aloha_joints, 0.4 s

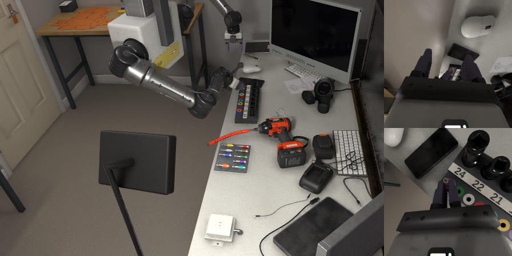R joints 53 -13 -105 87 15 -54 59, 306 310 51, 33 66 -68, 89 -45 0, 9. L joints 57 114 -89 137 77 -61 -45, 199 489 170, 0 0 -100, 95 32 0, 64. Torso joints 412. Base. Camera 993 -1182 1091, -45 64 -62, 86 49 -12
[0.999, 1.994, -1.553, 2.398, 1.338, -1.062, -0.782, 0.68, 0.924, -0.232, -1.829, 1.525, 0.255, -0.935, 1.034, 0.09, 0.412, 0.000, 0.000, 0.000]

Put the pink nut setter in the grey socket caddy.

[0.999, 1.994, -1.553, 2.398, 1.338, -1.062, -0.782, 0.68, 0.921, -0.232, -1.831, 1.522, 0.252, -0.933, 1.034, 0.25, 0.412, 0.000, 0.000, 0.000]
